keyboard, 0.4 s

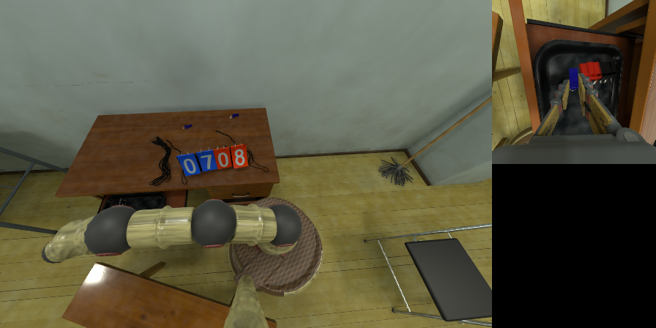R -692 896 155, -17 88 44, -8 -46 89, 19. Base. Camera 937, 1 86 51, 100 -1 0

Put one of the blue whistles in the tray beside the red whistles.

> a9 f4 w3 x5
